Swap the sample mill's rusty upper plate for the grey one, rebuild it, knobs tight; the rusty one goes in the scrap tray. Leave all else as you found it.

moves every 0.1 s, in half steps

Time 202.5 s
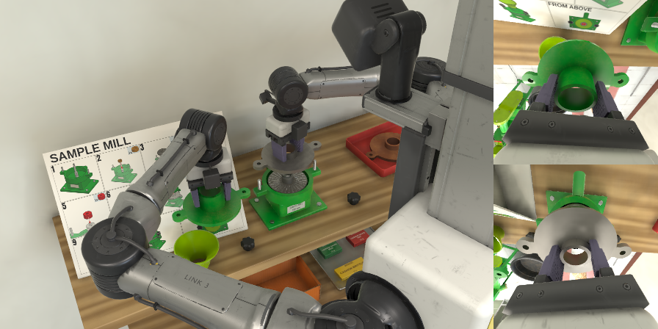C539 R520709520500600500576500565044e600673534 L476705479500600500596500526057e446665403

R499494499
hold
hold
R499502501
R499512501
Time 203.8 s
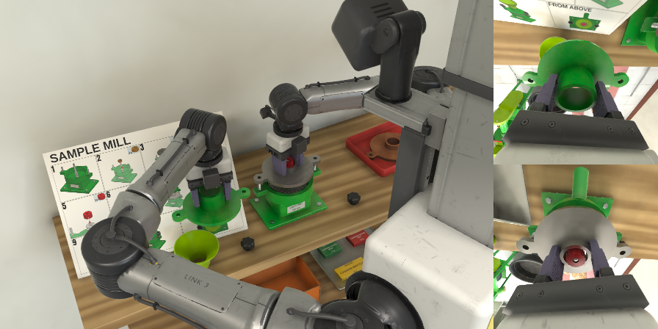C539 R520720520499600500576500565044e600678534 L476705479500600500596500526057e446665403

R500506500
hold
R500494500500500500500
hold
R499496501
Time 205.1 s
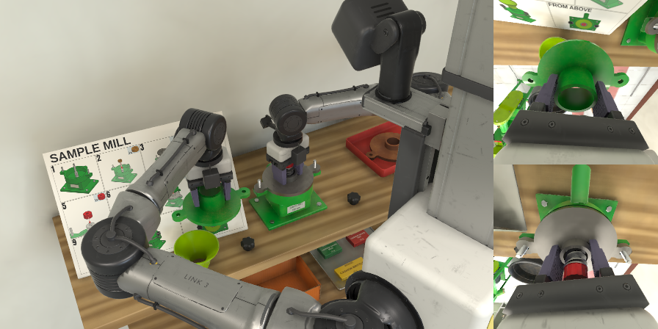C539 R520727520500600500576500564044e600682533 L476705479500600500596500526057e446665403

hold
hold
R499502501500500500516
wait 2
R500502500
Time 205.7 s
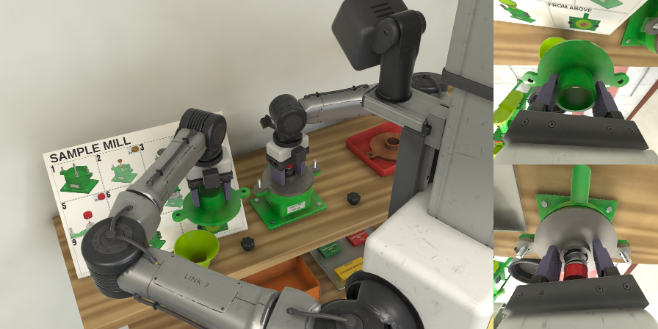C539 R519728520500600500576500564058e600682533 L476705479500600500596500526057e446665403

hold
hold
R500490500
R500470500
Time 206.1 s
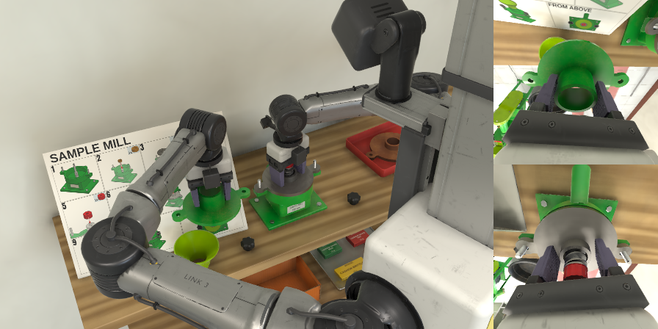C539 R520727520500600500576500564060e600682533 L476705479500600500596500526057e446665403

R499446501e499468504 L508498509
R499428501 L522498523
R523428503500484500500 L543498541
R562450504500454500500 L562498557
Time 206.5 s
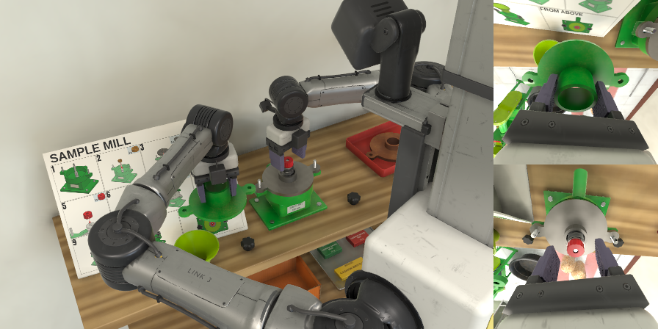C539 R521714520500600500573500568060e601675534 L480705484500600500596500526057e449665408

R593474504500432500500 L574500567
R606494503500426500500 L578502569
R607506501499424499500 L576500569
R607512501499424499500 L574498570e570494571
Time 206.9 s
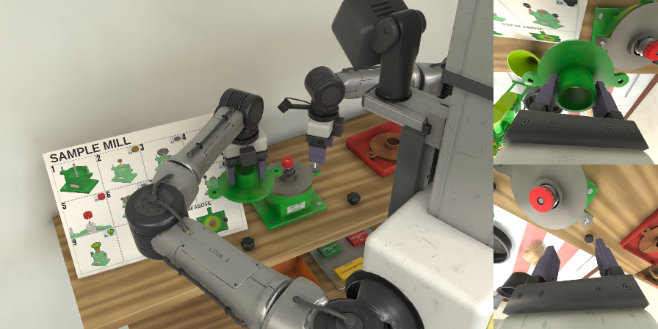C539 R540711521500600500536500593060e623673535 L494706496500600500596500526057e461666425

R599526501500426500500 L574498570e574492567
R585552501500426500500 L576498569e580492565
R559578501500426500500 L570500563e581496560
R531596500499426499500 L560500556e577496550
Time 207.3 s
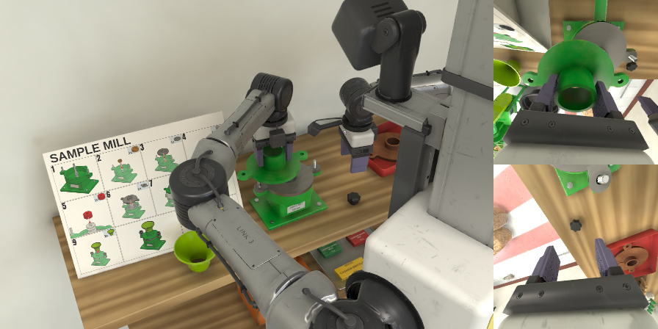C539 R561722521500600500474500596060e642675531 L512706513500600499596500526057e478664439

R511596500500430500500e506524494 L543498544
R500588500500438500500 L528498529
R499564501501452501500 L515494516
R500544500500468500500
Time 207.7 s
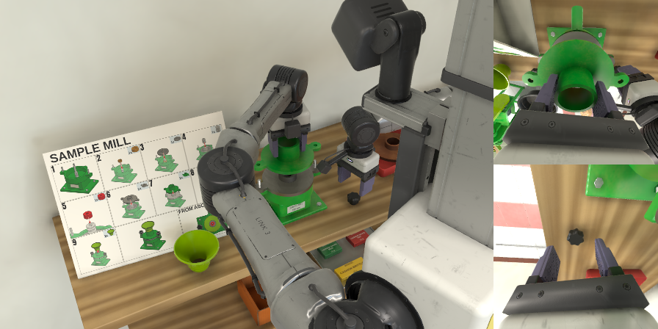C539 R562739521500600500437501577060e642681530 L519706520500600500596500526057e488664444

R500524500500484500500 L500498503
R499510501500494500500 L499498501
hold
R500500500
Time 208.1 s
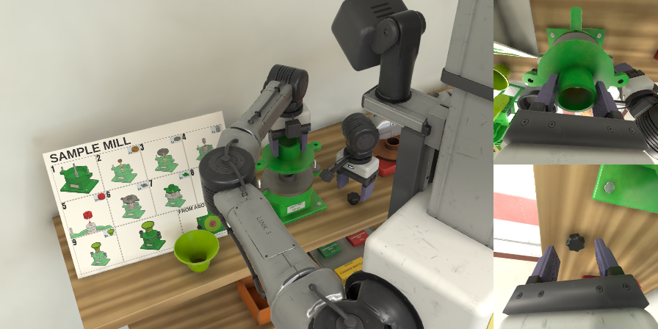C539 R562743521500600499428500570060e642682530 L520707520500600500596500526057e489664445

hold
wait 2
L500504500
L500514500
L500526500
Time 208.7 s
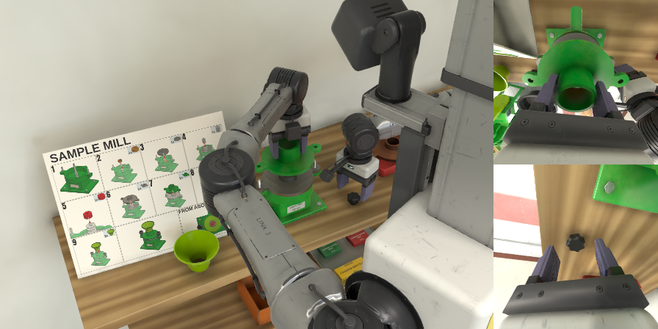C539 R562743521500600500428500570060e642682530 L520709520500600500596500526057e489665445

L500534500
L500534500
L499528501
L499520501
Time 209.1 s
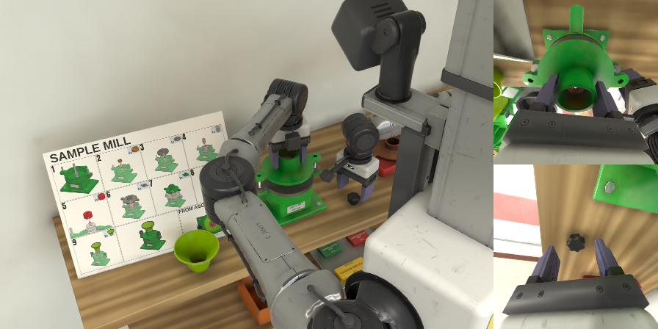C539 R562743521500600500428500570060e642682530 L519716520500600500596500526057e489669445

L500512500
L500510500
L500512500
L500508500
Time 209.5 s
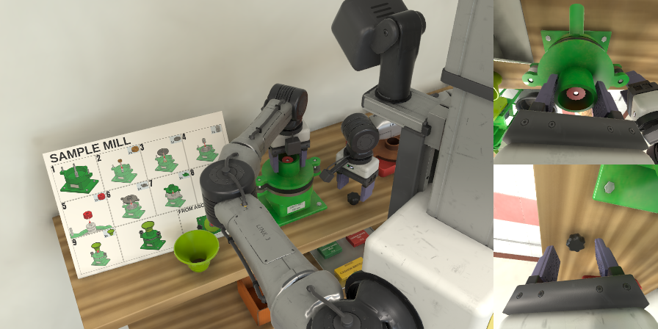C539 R562743521500600500428500570060e642682530 L520719520500600500596500526057e489671444

hold
hold
L499504501
L499512501
L500514500
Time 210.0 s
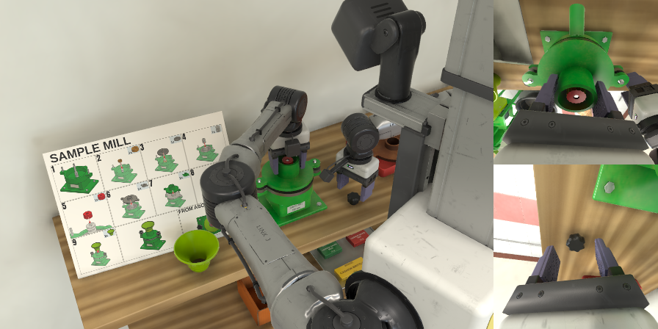C539 R562743521500600500428500570060e642682530 L519721520500600500596500526057e489672444

L500510500
L500504500
hold
hold
L500502500500500500515
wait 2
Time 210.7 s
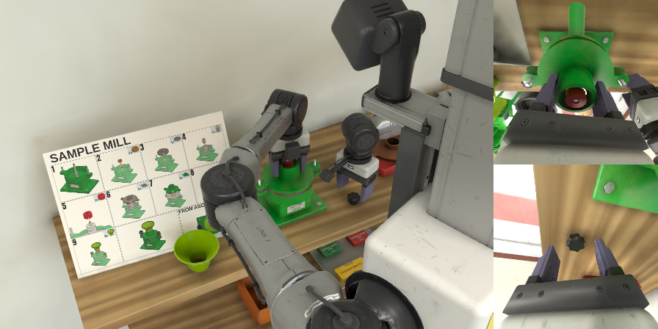C539 R562743521500600500428500570060e642682530 L520722520500600500597500526057e489673444

hold
hold
hold
hold
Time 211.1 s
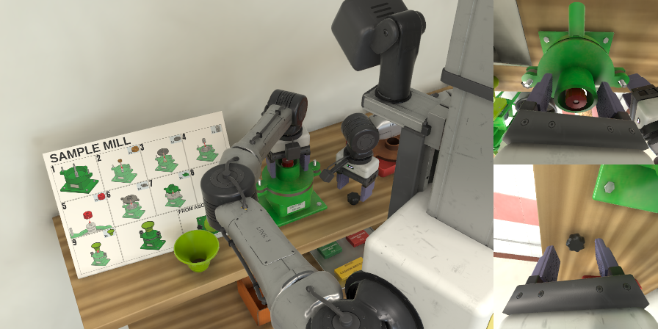C539 R562743521500600500428500570060e642682530 L519723520500600500596500526072e489674444

hold
L500492500
L500478500
L499462501
L499450501e500468503
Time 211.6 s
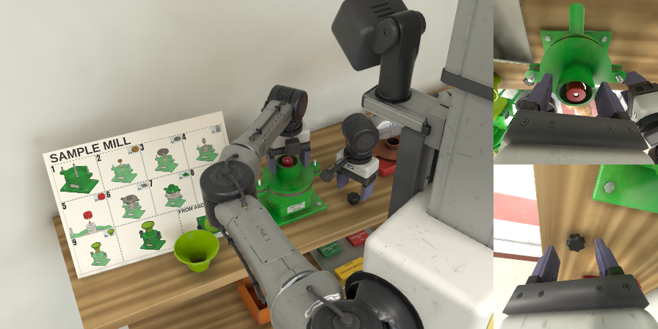C539 R562743521500600500428500570060e642682530 L519718520500600500596500526072e489671444

L486450483e473468487
L464460449e432476465
L441478423e406488444
L433494412
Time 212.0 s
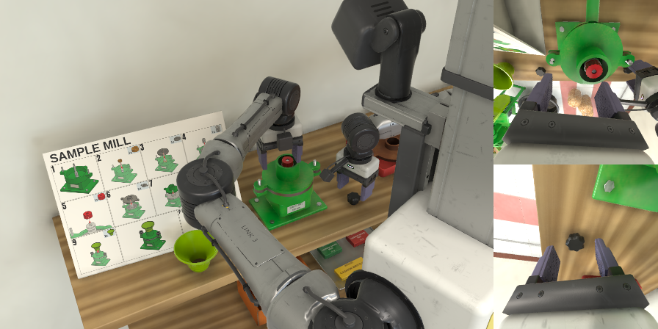C539 R562743521500600499428500570060e642682530 L513710511500600500596500526072e476666438

L435504410
L436512412
L439528417
L446556427e441524431
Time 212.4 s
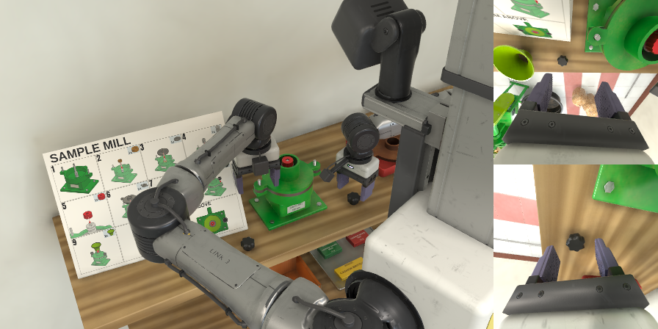C539 R562743521500600500428500570060e642682530 L499712492500600501596500526072e458669421

L462582447e464540452
L482598473e485552473
L496602490
L499590499
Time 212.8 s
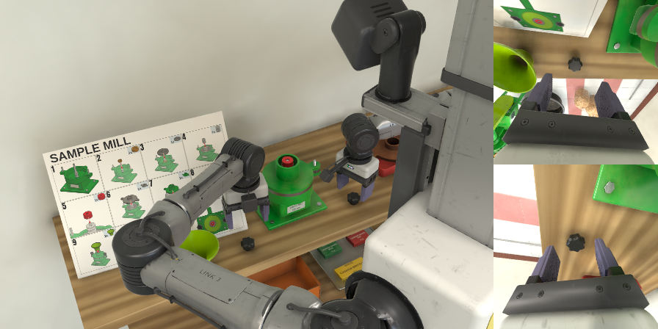C539 R562743521500600500428500570060e642682530 L494732485500600500597500526072e454679414

L499570499
L500546500
L500526500
hold
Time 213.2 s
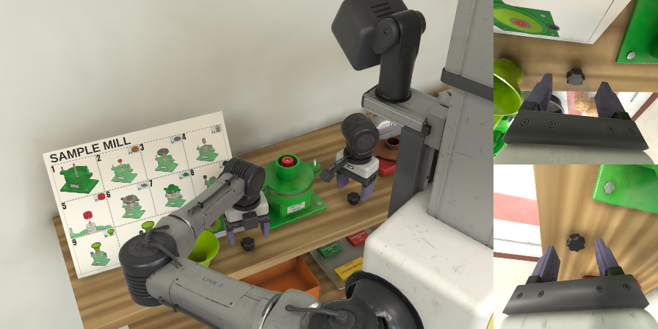C539 R562743521500600500428500570060e642682530 L494743485500600500596500526072e455685414

hold
L500500500
hold
hold
hold
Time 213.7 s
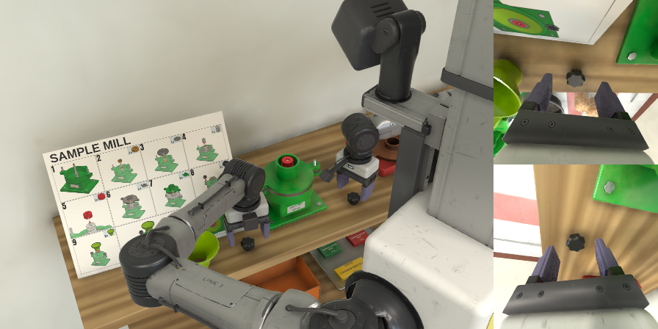C539 R562743521500600500428500570060e642682530 L494743485500600500596500526072e455685414

R500510500500498500486 L500508500500498500474
R500520500 L501518501500496500500
R500528500 L501528501500496500500
R500530500 L500532500
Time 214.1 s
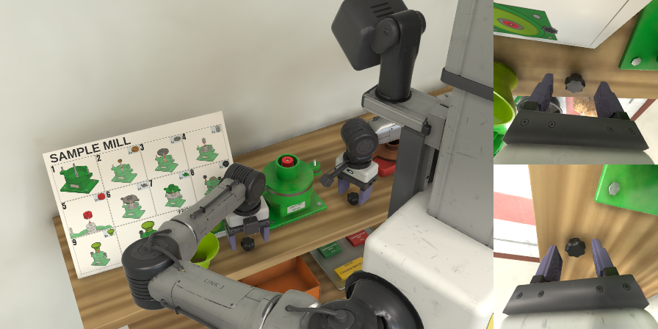C539 R562748521500600499428501569047e641683530 L494748485500600500596500528065e456688414

R500526500 L499526499
R500518500 L500518500
R500508500 L500510500
L500504500
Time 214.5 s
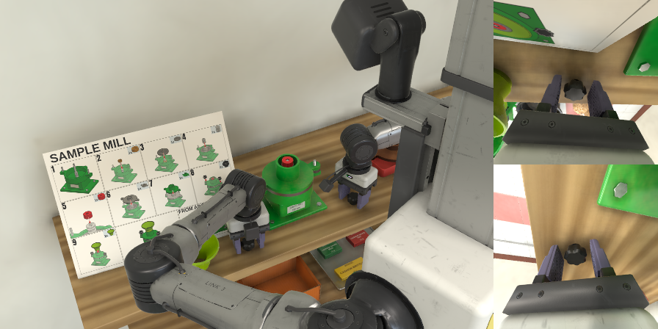C539 R562751521500600500428501569046e641685530 L494751485500600500596500528046e456690414

R500500500
hold
L500500500
hold
R500500500500500500460 L500500500500500500460
R500500500500500500460 L500500500500500500460
R500500500500500500460 L500500500500500500460
R500500500500500500460
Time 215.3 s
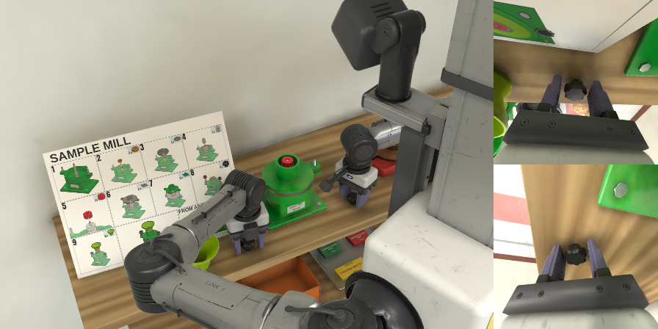C539 R562751521500600500428500569035e641685530 L494751485500600500596500528043e456690414

R500500500500500500465 L500500500500500500460
L500500500500500500466
hold
hold
R500498500 L500498500
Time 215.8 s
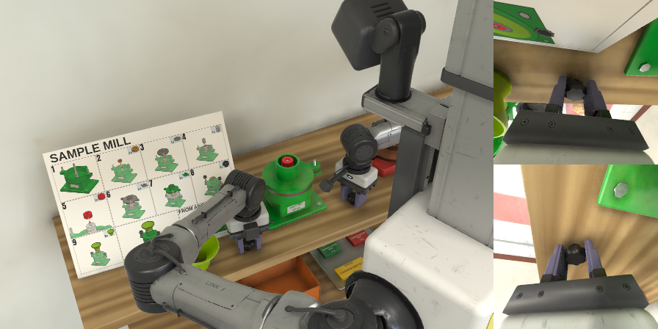C539 R562751521500600500428501569031e641685530 L494751485500600500596500528031e456690414

R500488500 L500488500
R500474500 L500474500500498500500e494480500
R499454501500502500500 L500452503500484500500e493472501
R496436504500504500500 L500432506500470500500e493462504
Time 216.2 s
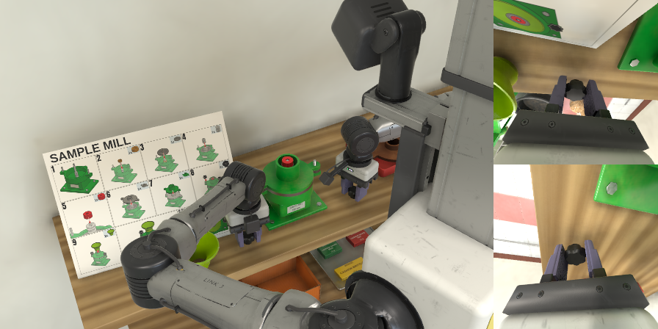C539 R562744521500600500428500570031e641683530 L494744485500600500593500536031e455687414

R494416503500506500500 L501412507500458500500
R491402503500506500500 L504398510500450500500
R483402505500506500500 L508398523500448500500
R469410511500506500500 L514408540500448500500
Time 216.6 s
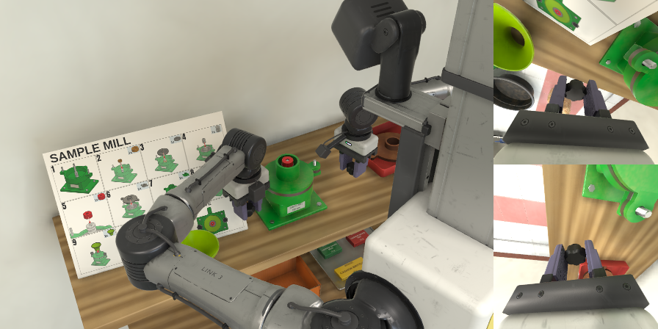C539 R559724522500600500432500573031e641676531 L495723489500600500574500567031e455677416

R442434521501508499500 L520438567499448499500
R419464526500508500500e419486520 L526472587500450500500
R416490526500506500500e418496516 L529494587500454500500e569488570
R430502523500504500500 L526504575501462501500
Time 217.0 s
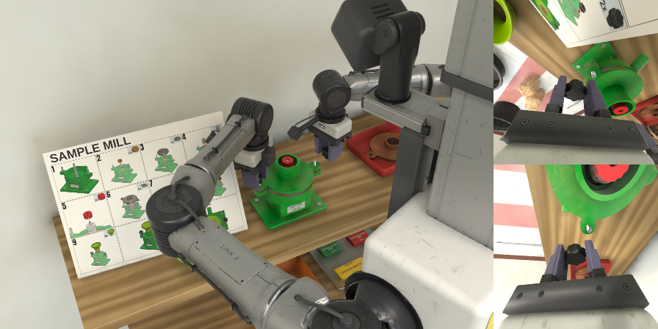C539 R543717527500600500435501576031e626674535 L500717506500600499545501589031e467672429

R450506515 L518506553501474501500
R469508508501502501500 L510508533501484501500
R486504506 L504504516503492500500
R496502501
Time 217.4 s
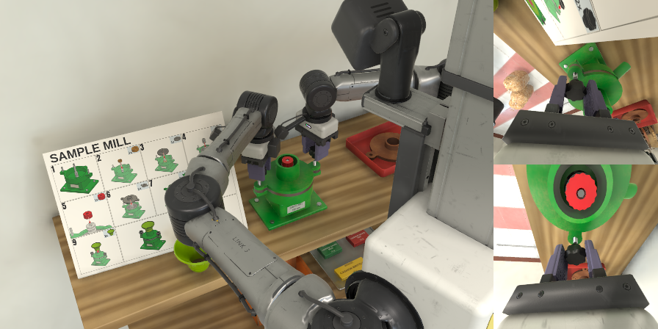C539 R537718529500600500436500577031e619675535 L502718512500600500535500594031e474672435

L499502501500500500500
hold
hold
hold
R499508499 L499508499
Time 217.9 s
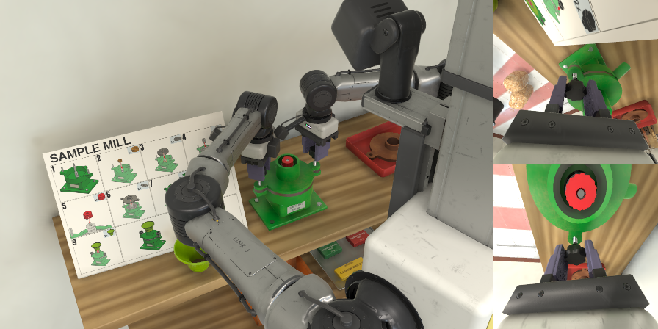C539 R537718529500600500436500577031e619675535 L502718512500600500535500594031e474672436

R499516499 L497516500
R499518499 L497518500
R500514500 L499514501
R499512501 L500512500
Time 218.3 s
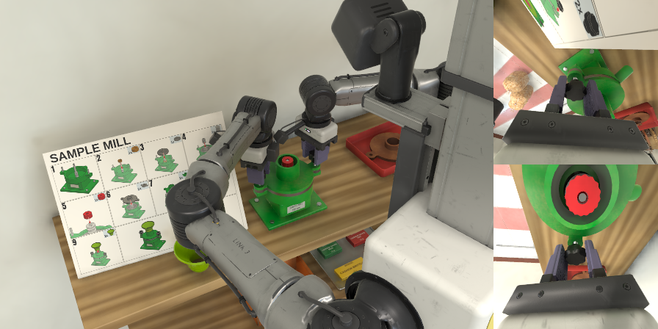C539 R537721529500600500436500577031e618676535 L502721512500600500536500593031e474674435

R499510501 L500510500
R500506500 L500506500
hold
hold
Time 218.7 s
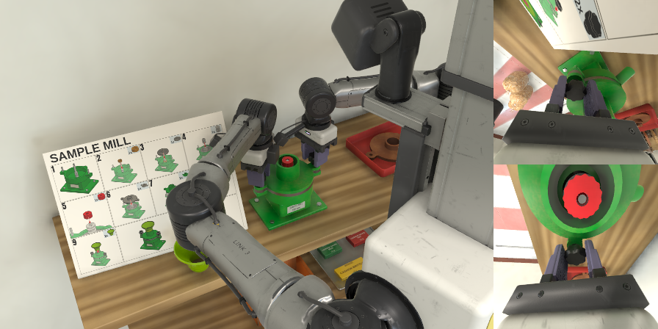C539 R537722529500600500436500577031e618677535 L502722512500600500536500593031e474675435

hold
R500502500 L500502500
R500506500500508500500 L500506500500506500500
R500504500500542500500 L500506500500542500500
R500504500500580500500 L500504500500580500500
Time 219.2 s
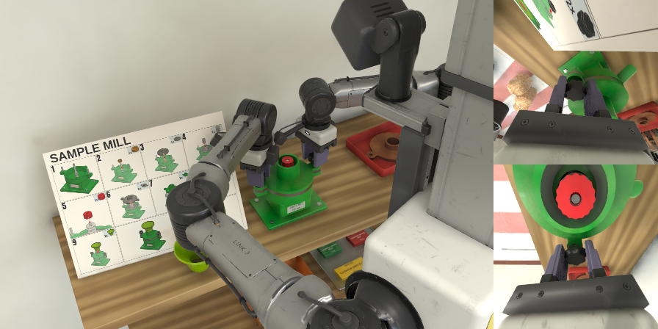C539 R537723529500600500447500585031e618677535 L502723512500600500547500588031e474675435

R500504500500598500500e500502500 L500504500500598500500e500494500
R500504500500602500500 L501504501500600500500
R500504500500602500500 L501502501500602500500
R500502500500602500500 L501502501500602500500
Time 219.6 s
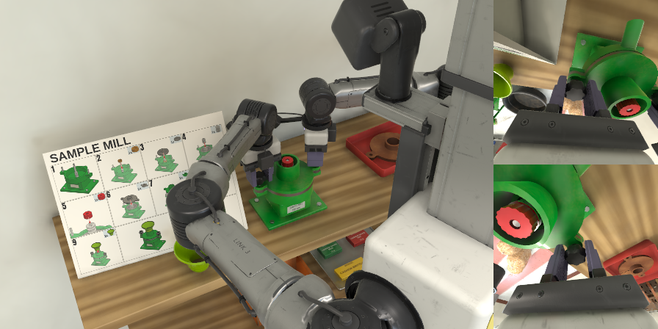C539 R537723529500600500508500600031e619678535 L502723512500600500590500543031e474674435

R500502500500602500500 L500500500500602500500e499496499
R500500500500602500500 L501500499500602500500
R500500500500602500500e500500500 L501500499500602500500
R500498500500602500500 L501498499500602500500
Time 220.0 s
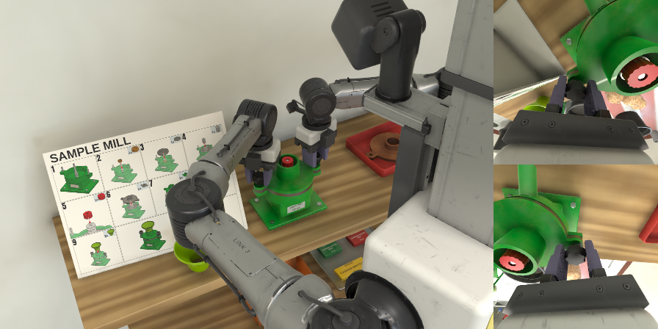C539 R537723529500600500580500559031e619679535 L502723512500600500592500460031e474674435

R500498500500600500500 L501498499500600500500e500492503
R500496500500602500500 L501496499500602500500
R500496500500602500500e500500500 L501496499500602500500
R500496500500594500500 L501496499500594500500
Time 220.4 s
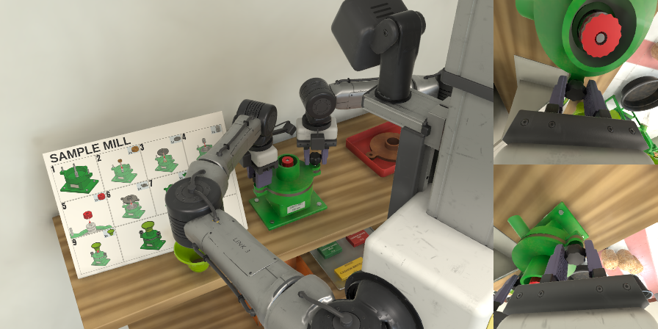C539 R537723529500600500599500488031e619680534 L502723512500600500539500408031e474673435

R500496500500558500500 L501494499500558500500
R500496500500522500500 L503494500500522500500
hold
hold
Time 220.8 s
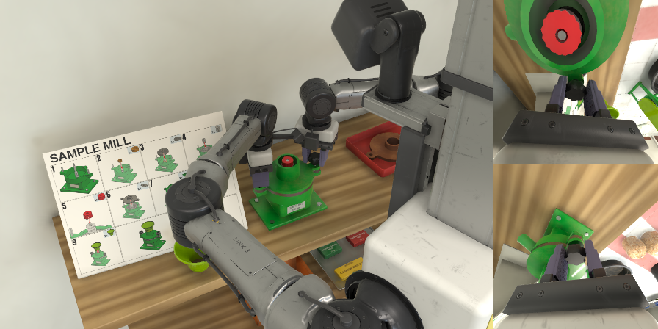C539 R537723529500600500593500463031e619681534 L502723512500600500514500401031e474673435

R500496500500500500510 L503494500500500500510
R500496500500500500509 L503494500500500500509
hold
hold
R500496500
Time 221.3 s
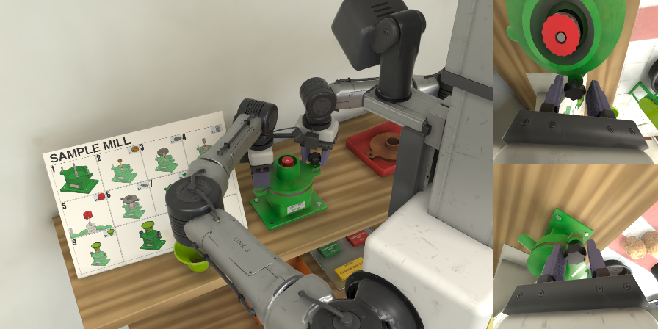C539 R537722529500600500593500463040e619680534 L502722512500600500513500401040e474673435

hold
R500502500500492500500 L499502499500492500500
R500502500500456500500 L500502500500456500500
R500502500500420500500 L499500501500418500500e501500501
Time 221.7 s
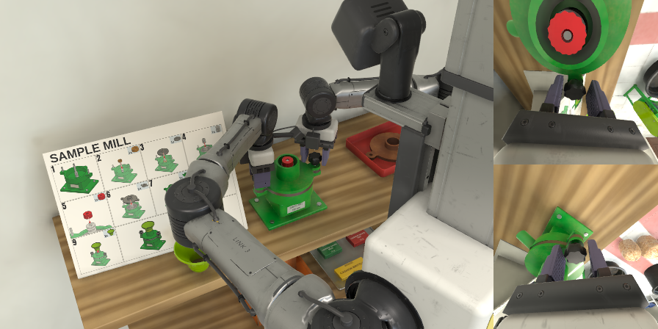C539 R537722529500600500597500476040e619680534 L502722512500600500527500404040e474673435

R500500500500402500500 L499500501500400500500
R501500501500398500500 L500500500500398500500e500500500
R500500500500396500500 L500502500500398500500
R500500500500396500500 L500502500500398500500
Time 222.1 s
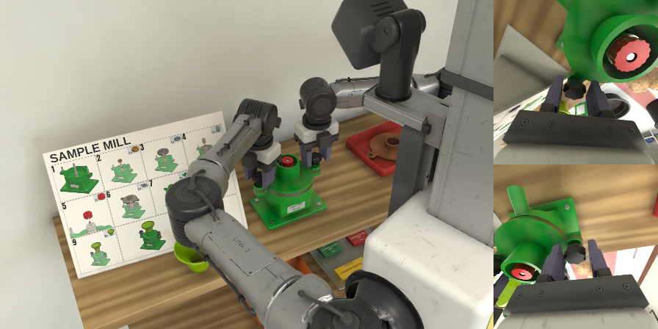C539 R537722529500600500588500548040e619680534 L502722512500600500585500448040e474673435

R499500501500396500500e499490501 L500502500500396500500e501500504
R499500501500398500500 L500500500500398500500
R500500500500398500500 L499498501500398500500
R500502500500398500500 L500500500500396500500
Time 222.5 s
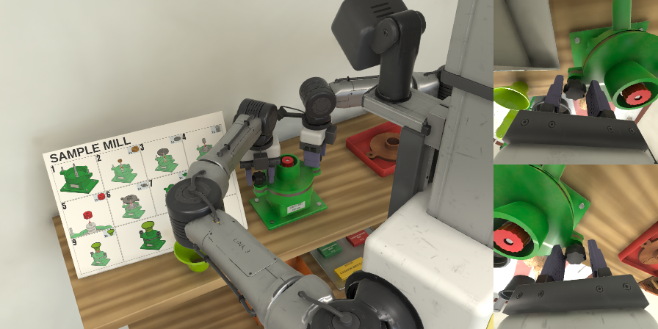C539 R537722529500600500529500596040e619678535 L502722512500600500598500522040e474674435

R500502500500398500500 L500502500500396500500e501500501
R500500500500396500500 L500502500500398500500
R499500499500396500500e499490501 L499500501500398500500
R499502499500404500500 L500502500501404499500
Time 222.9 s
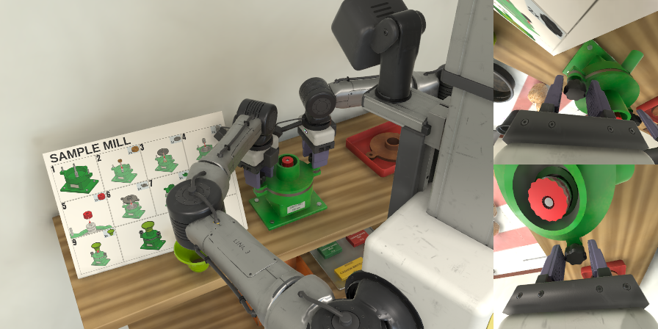C539 R537723529500600500454500589040e618677535 L502723512500600500555500584040e474675436

R500500500500440500500 L500500500501440499500
R500500500500478500500 L500500500500478500500
hold
hold
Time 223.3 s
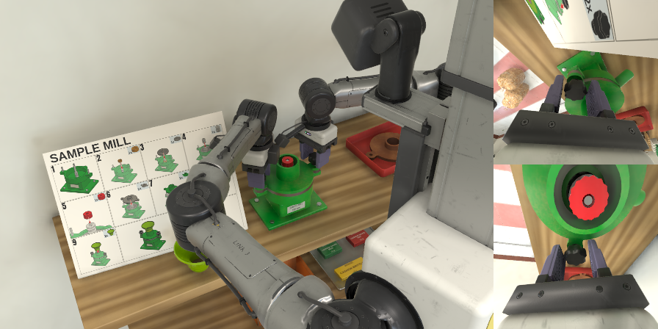C539 R537723529500600500432500573040e618677535 L502723512500600500530500595040e474676435

R500500500500502500460 L500500500500502500460
hold
L500500500500500500500
hold
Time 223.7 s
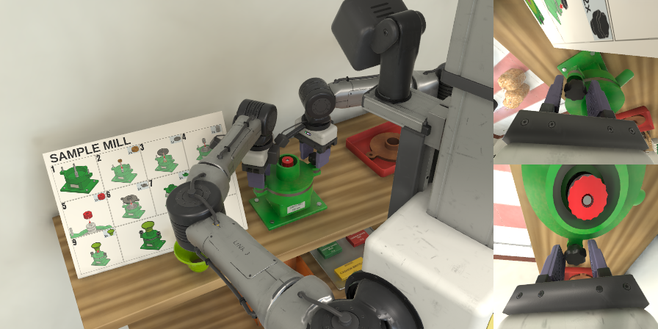C539 R537723529500600500433500574039e618677535 L502723512500600500531500595040e474676435

hold
hold
R500500500500506500500 L500500500500506500500
R501500501500542500500 L500500500500542500500
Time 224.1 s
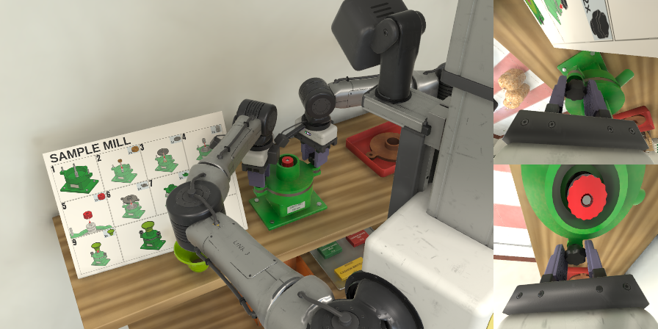C539 R537723529500600500434500575031e618677535 L502723512500600500532500595031e474676435

R501500501500582500500 L500500500500582500500e499492499
R501500501501600499500 L500500500500600500500
R501500501501602499500 L500500500500602500500
R501500501500602500500 L500500500500602500500
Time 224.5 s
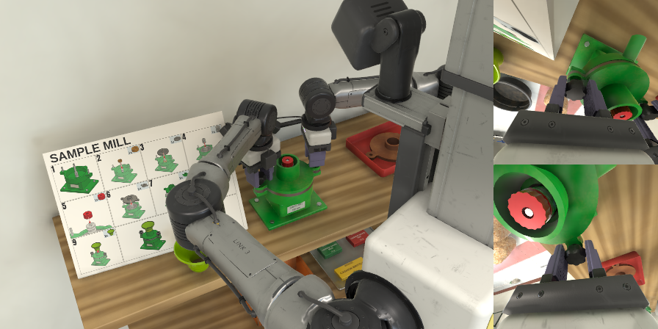C539 R537723529500600500486500599031e618678535 L502723512500600500579500562031e474675435

R501500499500602500500e500500500 L500500500500602500500e499494499
R501500499500602500500 L500500500500602500500
R501500499500604500500 L500500500500604500500
R501500499500604500500 L501500501500604500500
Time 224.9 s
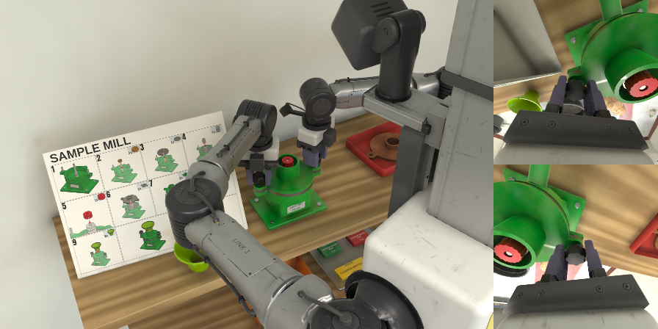C539 R537723529500600500566500575031e619679535 L502723512500600500598500480031e474674435

R501500499500602500500e500502500 L501500501500604500500e501492501
R501500499499602499500 L501500501500602500500
R500500497500604500500 L501500501500602500500
R500500497500604500500 L501500501500604500500
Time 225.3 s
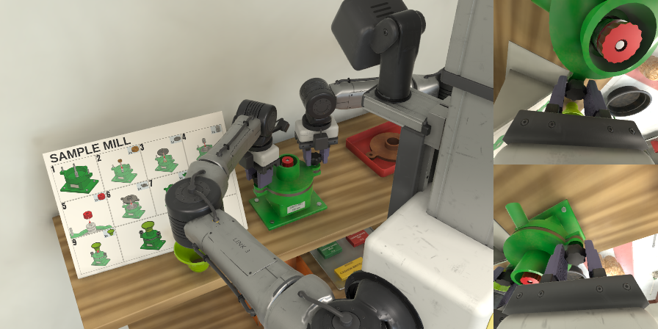C539 R537723529500600500600500508031e619680534 L502723512500600500557500418031e474673435

R499500499499596499500 L501500501500598500500e501496501
R499500499500560500500 L501500501500560500500
L503500500500522500500
hold
